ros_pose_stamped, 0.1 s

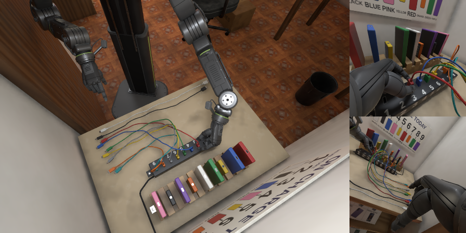R 407 81 142, 18 24 -95, 88 39 26, 60, tips 13 -11 103, 13 88 104, 5 36 63, -9 33 56, -18 33 50. L 541 470 61, 33 -66 -68, -89 -46 1, 4, tips 14 -29 104, 14 -52 105, 5 -38 53, -9 -36 47, -19 -35 43. Base. Camera 763 405 759, -42 -6 -90, -16 99 1
right_pose: {position: {x: 0.4067, y: 0.0810, z: 0.1419}, orientation: {x: 0.533, y: 0.833, z: 0.150, w: 0.011}}
right_gripper: {position: 0.0601}
right_thumb: {thumb_x: 0.0127, thumb_y: -0.0106, thumb_z: 0.1032}
right_index: {index_x: 0.0127, index_y: 0.0876, index_z: 0.1043}
right_middle: {middle_x: 0.0050, middle_y: 0.0365, middle_z: 0.0626}
right_ring: {ring_x: -0.0086, ring_y: 0.0335, ring_z: 0.0558}
right_little: {little_x: -0.0180, little_y: 0.0329, little_z: 0.0498}
left_pose: {position: {x: 0.5406, y: 0.4702, z: 0.0614}, orientation: {x: 0.783, y: -0.475, z: 0.339, w: 0.215}}
left_gripper: {position: 0.0036}
left_thumb: {thumb_x: 0.0137, thumb_y: -0.0287, thumb_z: 0.1042}
left_index: {index_x: 0.0140, index_y: -0.0521, index_z: 0.1051}
left_middle: {middle_x: 0.0053, middle_y: -0.0378, middle_z: 0.0526}
left_ring: {ring_x: -0.0085, ring_y: -0.0360, ring_z: 0.0470}
left_little: {little_x: -0.0187, little_y: -0.0349, little_z: 0.0431}
base: {forward: 0.0000, left: 0.0000, turn_left: 0.000}

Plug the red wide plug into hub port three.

right_pose: {position: {x: 0.4072, y: 0.0811, z: 0.1418}, orientation: {x: 0.533, y: 0.833, z: 0.150, w: 0.011}}
right_gripper: {position: 0.0603}
right_thumb: {thumb_x: 0.0125, thumb_y: -0.0103, thumb_z: 0.1033}
right_index: {index_x: 0.0126, index_y: 0.0891, index_z: 0.1042}
right_middle: {middle_x: 0.0055, middle_y: 0.0368, middle_z: 0.0629}
right_ring: {ring_x: -0.0087, ring_y: 0.0335, ring_z: 0.0559}
right_little: {little_x: -0.0177, little_y: 0.0330, little_z: 0.0498}
left_pose: {position: {x: 0.5408, y: 0.4701, z: 0.0603}, orientation: {x: 0.785, y: -0.471, z: 0.340, w: 0.214}}
left_gripper: {position: 0.0000}
left_thumb: {thumb_x: 0.0147, thumb_y: -0.0454, thumb_z: 0.0981}
left_index: {index_x: 0.0161, index_y: -0.0350, index_z: 0.0988}
left_middle: {middle_x: 0.0052, middle_y: -0.0377, middle_z: 0.0532}
left_ring: {ring_x: -0.0086, ring_y: -0.0364, ring_z: 0.0474}
left_little: {little_x: -0.0185, little_y: -0.0350, little_z: 0.0431}
base: {forward: 0.0000, left: -0.0001, turn_left: 0.000}
